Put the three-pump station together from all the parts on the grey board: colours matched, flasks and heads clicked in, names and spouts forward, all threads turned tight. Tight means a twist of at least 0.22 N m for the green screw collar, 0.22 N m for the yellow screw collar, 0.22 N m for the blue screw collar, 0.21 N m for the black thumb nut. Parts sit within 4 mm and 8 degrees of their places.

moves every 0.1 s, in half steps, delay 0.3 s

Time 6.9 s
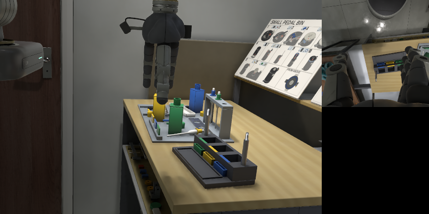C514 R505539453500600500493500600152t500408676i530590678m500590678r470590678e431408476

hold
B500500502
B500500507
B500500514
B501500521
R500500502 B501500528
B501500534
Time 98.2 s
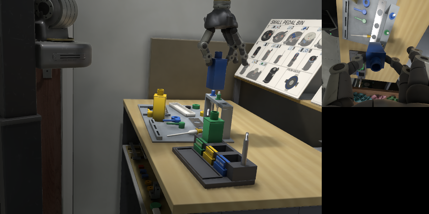C514 R555531549503600501593497537044t500465676i530595677m500533678r470594676e466417532

R508500376498504500500
R506500378500504500500
R508502377500504500500e505522448
R508504377498504498500
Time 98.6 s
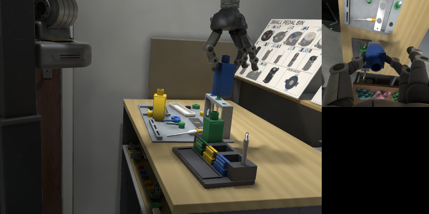C514 R557531522503600501594497534044t500465676i530595677m500533678r470594676e466419522

R508520379498504498500
R506538388500504500500
R506566405500504500500
R506588425
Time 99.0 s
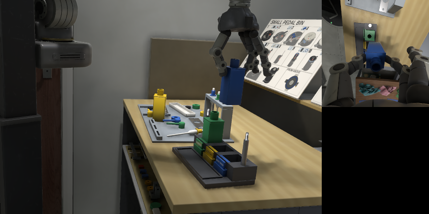C514 R559532494503600501595497531044t500465676i530595677m500533678r470594676e468425511

R502596452498502498500
R501590475
R501568494
R502546502
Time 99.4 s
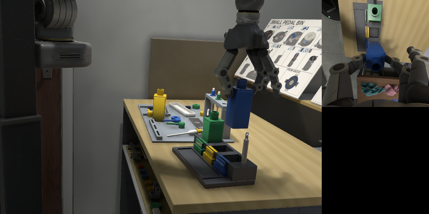C514 R560548475503600501596497529044t500465676i530595677m500533678r470594676e475436502

R500526502
R498512500
hold
hold
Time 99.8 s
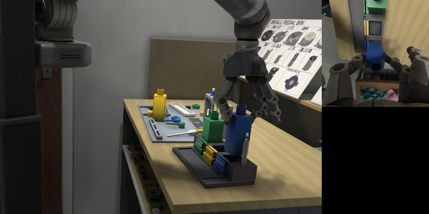C514 R560562473503600501596497529044t500465676i530595677m500533678r470594676e478442500

hold
hold
hold
R498502502502500500500
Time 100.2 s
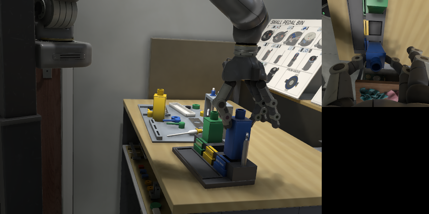C514 R560562473503600500596497529044t500465676i530595677m500533678r470594676e478442500

R498504502
R498506500
R498508500
R498508500
R500508500
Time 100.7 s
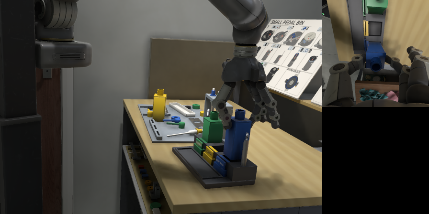C514 R560563473504600501596496529044t500465676i530595677m500533678r470594676e478442499

R500506500e500508492
R500506500
R498502500500502500500
hold
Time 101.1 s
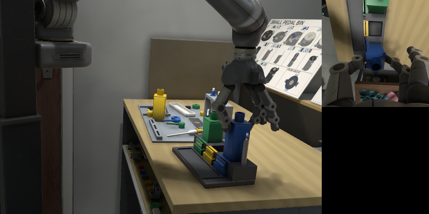C514 R560565473503600501596496529044t500465676i530595677m500533678r470594676e478443498

hold
hold
R500510500t500522493i500504498m500466487r500504498
R500520500t500535487m500449475
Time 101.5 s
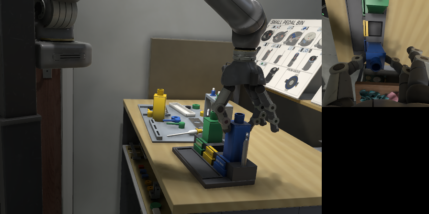C514 R560565473504600501596496528044t500465676i530595677m500533678r470594676e478443498

R500526500t500538484i500502499m500445470r500502499
R500526500t500538484i500499500r500499501
R500524502i500498501r500498501
R500520502i500498501r500498501
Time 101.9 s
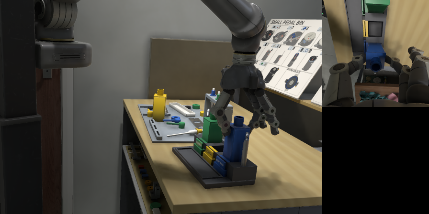C514 R560569473503600501596496528042t500466676i530598675m500532677r470597675e479445497

R500518500m500445470
R500520500
R498520500
R498528502
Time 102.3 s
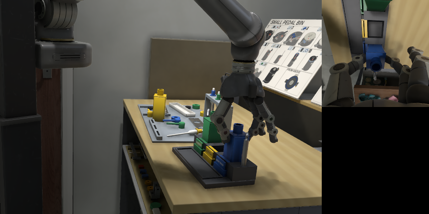C514 R560574473503600501596496528042t500466675i530595676m500532677r470596676e481448497

R498532502
R498534502
R498524502
R498514502
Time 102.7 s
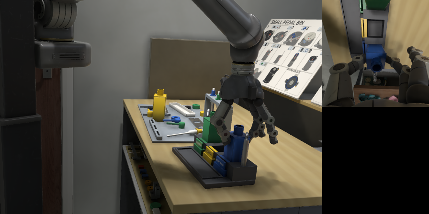C514 R560575473504600501596496528042t500467675i530595676m500532677r470596676e481449497

R500506502
R500498502
R498498502
R498498502
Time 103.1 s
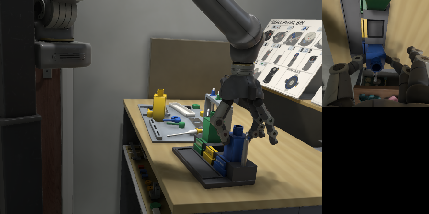C514 R560574473504600501596496528042t500467675i530595676m500532677r470596676e481448497

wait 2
Rt500520494m500470490
R498498502500498502500t500501500m500499500
Rt500499500m500501500
Rt500498500m500502500
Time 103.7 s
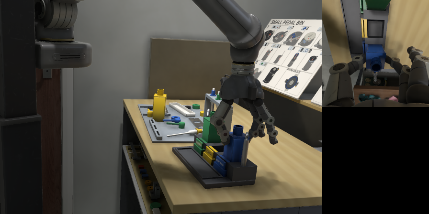C514 R560574473504600501596496528043t500466675i530595676m500532677r470596676e480448497

R500500502500502500500t500497500m500502500
Rt500494500i500508496m500505500r500508496
Rt500493500i500517491m500505500r500517491
Rt500495500i500519489r500517490
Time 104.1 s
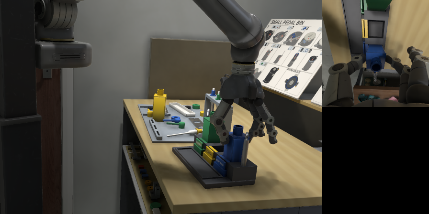C514 R560574473503600501596496528049t500463675i530595676m500536678r470596676e481448497

R500498500i500516489r500516489
R500488500i500512491r500513490
R500478500i500509492r500510492
R498476500i500506495r500506495
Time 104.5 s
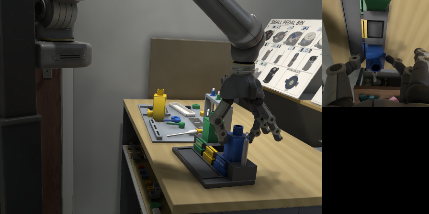C514 R560574473503600501596496528059t500458675i530615665m500540678r470614666e481448497

R498480500
R500490500i500504496
Ri500502498
R500500500i500502498
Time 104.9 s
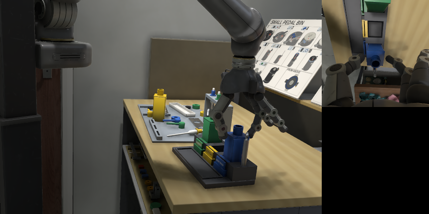C514 R560569473504600501596496528059t500457675i530623659m500540678r470624658e479445498

hold
Rt500500501
Rt500493503i500499501m500508502r500496503
Rt500476505i500489508m500523504r500485511
Rt500461503i500476516m500539503r500475517
Rt500459498i500476515m500538499r500473516
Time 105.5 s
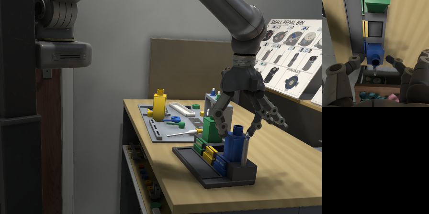C514 R560569473503600501596496528060t500457676i530623659m500541678r470624658e479445498

Ri500480510m500523496r500480510
Rt500485496m500513497
Ri500494502m500506498
hold
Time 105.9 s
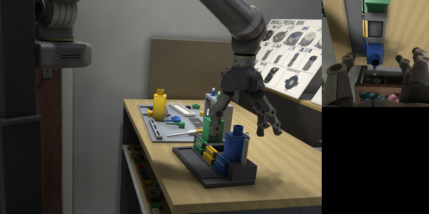C514 R560569473503600501596496528142t500417679i530599675m500582681r470597675e479445498

R500496500t500503499i500495500m500496499r500495500
R500480500t500512499i500487500m500489499r500487500
R499460504i500488500m500489500r500488500
R492442530t500509499i500489500m500488500r500488500
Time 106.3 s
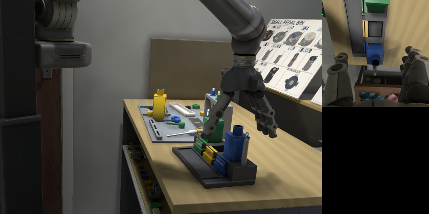C514 R560569473503600501596496528152t500408676i530590678m500590678r470590678e479445498

R487436562500498500500t500507500i500489500m500488500r500488500
R483452592t500507500i500489500m500488500r500488500
R479476611500498500500t500507500i500489500m500488500r500488500e478450542
R477496618502498500500t500507499i500489500m500488500r500488500
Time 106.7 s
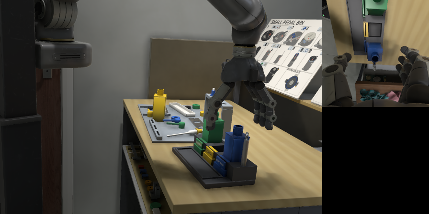C514 R559560477504600501596496528131t500421676i530575678m500575678r470574678e475437503

R477504618t500508499i500489500m500488500r500488500
R477508618502498500500t500509500i500489500m500488500r500488500
R477508618t500510500i500488500m500488500r500488500
R475508618500498498500t500511500i500488500m500488500r500488500
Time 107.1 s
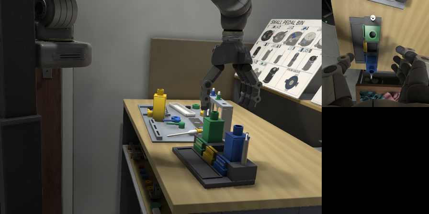C514 R554555501505600502595495530107t500429676i530561678m500559678r470559678e472427512

R477508618t500511500i500488500m500488500r500488500
R477508618502498500500t500511500i500488500m500488500r500488500
R477508618502498500500t500510500i500488500m500488500r500488500
R477508618t500511500i500488500m500488500r500488500
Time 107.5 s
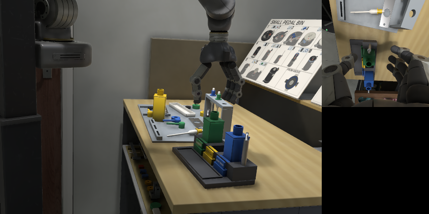C514 R549557528506600501595494531081t500440676i530546678m500545678r470544678e471422525

R477508618502498500500t500512500i500487500m500488500r500488500e504496546
R477510618502498498500t500512500i500487500m500488500r500489500e504498546
R476508616t500512500i500494500m500495500r500495500
R475508618502498500500t500512500i500494500m500495500r500496500
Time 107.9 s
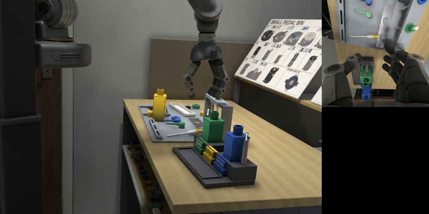C514 R544559554506600502595493532054t500452676i530532678m500530678r470529678e472420536

R475508620t500513500
R477510618502498498500t500513500m500498500
R479508617t500504499i500497499m500497499r500497499
R477508618500498498500t500513495i500492497m500492497r500492497
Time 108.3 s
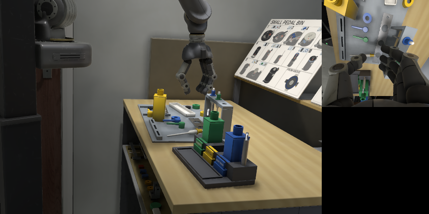C514 R538561580507600503594492533032t500466676i530522678m500521678r470521678e473420549

R475510618t500504499i500499500m500499500r500499500
R477512618502498498500t500511497i500496499m500496499r500496499
R476518616t500498502i500504501m500504501r500504501e511526559
R477532609502498498500i500504501m500504501
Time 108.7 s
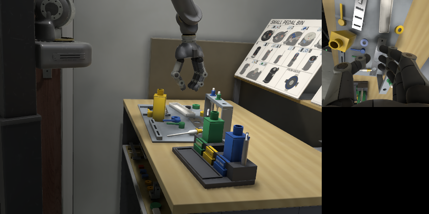C514 R533563606508600503594491534014t500478674i530516677m500516677r470516677e474423564

R481550600t500496502r500504501
R486566575
R490572547502498500500
R496558519
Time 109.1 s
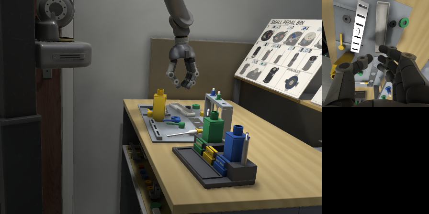C514 R528569631509600503593490535017t500479675i530519678m500519678r470519677e477430579

R499540506
R500522500
R500510498
hold
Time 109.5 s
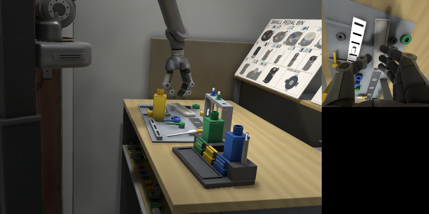C514 R527582640509599503593490536018t500478675i530520678m500520678r470520678e481439587

hold
R500500500
hold
R500502500
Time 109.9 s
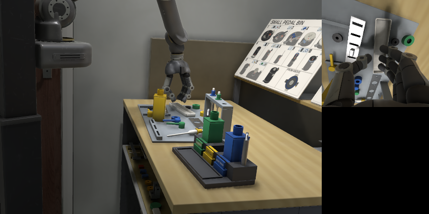C514 R526585640510599504593490536018t500478676i530520678m500520678r470520678e481440587

R500514500
R502526502
R502538502
R502542500500502498500
R500534498
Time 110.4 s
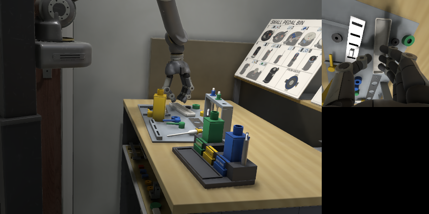C514 R526587640510599504593490536018t500478676i530520678m500520678r470520678e482442588

R500522500
R500512500
R500506500
hold
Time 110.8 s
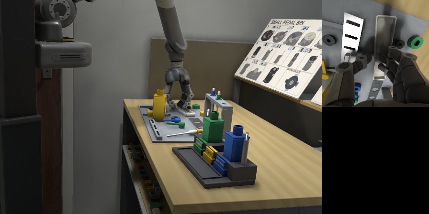C514 R527594640510599504593489535018t500478676i530520678m500520678r470520678e484447591

hold
Rt500504500i500495500m500495500r500496500
hold
Rt500504500i500495500m500495500r500496500
Rt500504500i500495500m500495500r500496500
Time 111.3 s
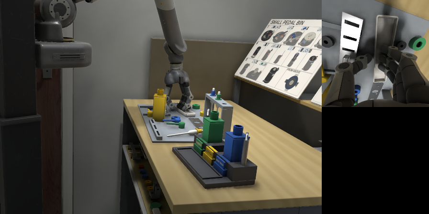C514 R527596640510599504593489535018t500478676i530520678m500520678r470520678e484447592

Rt500504500i500495500m500495500r500496500
Rt500504500i500494500m500495500r500496500
Rt500504500i500494500m500495500r500495500
Rt500504500m500495500r500495500
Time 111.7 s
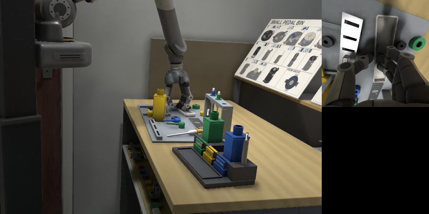C514 R527596640510599504593489535007t500483675i530514678m500513678r470515678e484447592

Rt500499500m500499500r500495500
Rt500503499i500497499m500498499r500499500
Rt500511495i500494497m500494497r500497498
Rt500518492i500491496m500491496r500494497
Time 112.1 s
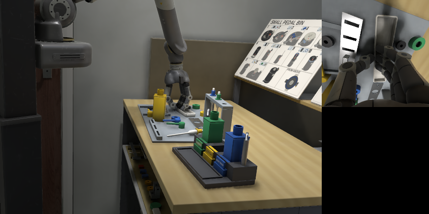C514 R527595640510599504593489535000t500486676i530509679m500509679r470510678e484447592

Rt500518491i500490496m500490496r500492496
Rt500518492i500490496
Rm500490496
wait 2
R500482500
R500458498
R500428490
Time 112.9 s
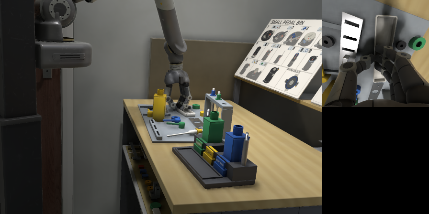C514 R527596640510599504593489535000t500487675i530508678m500508678r470509677e484447592

R500406480
R501400457
R501408430e473432424
R503430409
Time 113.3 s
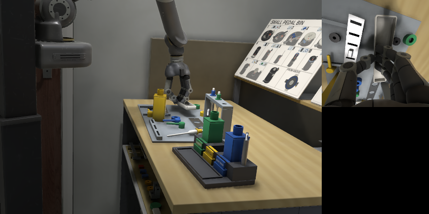C514 R527581638511599504593489535000t500488675i530508678m500508678r470509678e479437586

R503452393500502502500
R501470385
R501482381
R503488381498502500500
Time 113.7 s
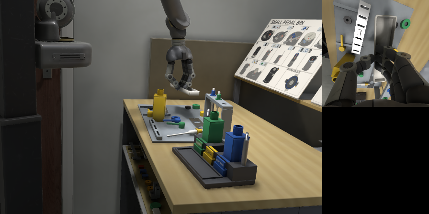C514 R527565619511599504593488534000t500488675i530508678m500508678r470509678e473423569

R503488381
R503488381500502500500
R503488381
R503488381498502500500
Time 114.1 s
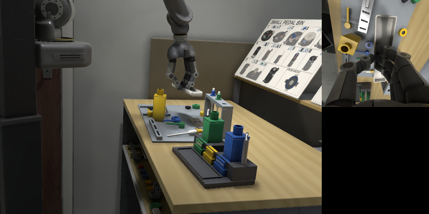C514 R528562593511599504593488534000t500488675i530508678m500508678r470509678e468417555

R503488383
R501488381
R501488381500502500500
R503488381e477496440
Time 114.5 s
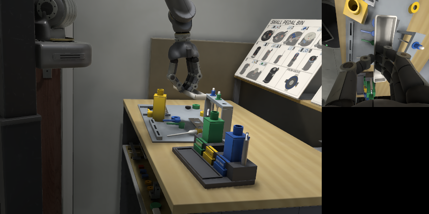C514 R528559567511599504594488532000t500488675i530508678m500508678r470509678e463413541

R503488381500502500500e479498441
R503488381498502500500e480500447
R503488381498502500500
R503488383
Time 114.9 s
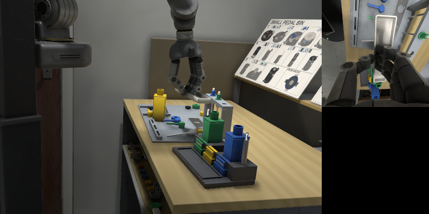C514 R529557540511599504594488531000t500488675i530508678m500508678r470509678e458412528

R501488381500502500500
R503496381
R501510383500502500500
R502538395
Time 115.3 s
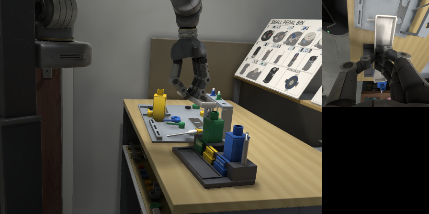C514 R529554514511599504595488530000t500488675i530508678m500508678r470509678e454413517

R503564409498502498500
R501590430
R500604455
R501602475
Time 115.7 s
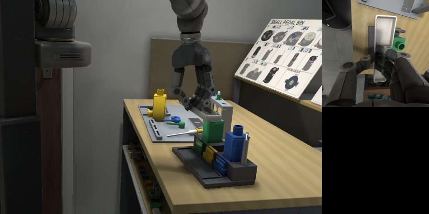C514 R529562491511599504595488529000t500488675i530508678m500508678r470509678e457421504

R502588489
R500564500
R500540502
R500522502
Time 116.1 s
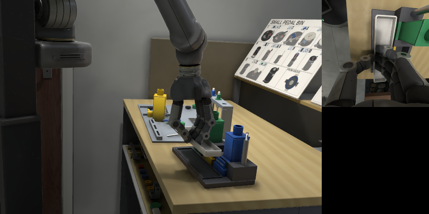C514 R530583483511599504595488529000t500488675i530508678m500508678r470509678e466434495

R500510502
hold
hold
hold
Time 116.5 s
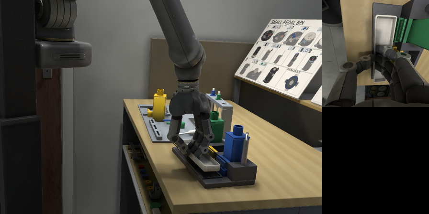C514 R530590483512599503595488529000t500488675i530508678m500508678r470509678e470438494

R500502500501502506500
R502504502500504510500
R505506503501502512500
R503506503500500510500
